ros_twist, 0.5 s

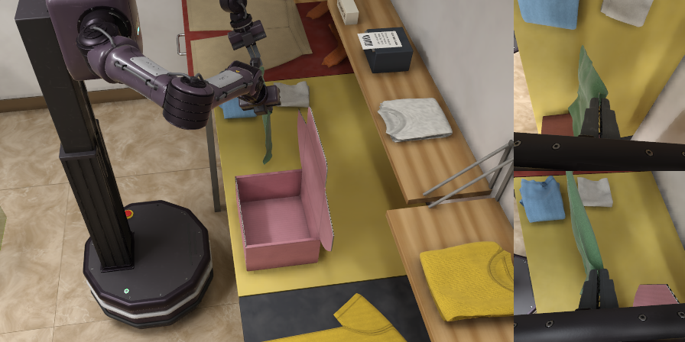R 481 -107 267, 33 47 -82, 94 -20 26, 2. L 480 104 271, 31 -31 -90, 95 9 30, 2. Base. Camera 287 -1337 1397, 8 66 -75, 99 -14 -1

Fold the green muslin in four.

right_twist: {linear: {x: -0.160, y: 0.000, z: -0.060}, angular: {x: -0.14, y: -0.02, z: -0.02}}
right_gripper: {position: 0.000}
left_twist: {linear: {x: -0.158, y: -0.002, z: -0.052}, angular: {x: 0.10, y: -0.02, z: -0.04}}
left_gripper: {position: 0.000}
cmd_vel: {linear: {x: 0.000, y: 0.000}, angular: {z: 0.000}}
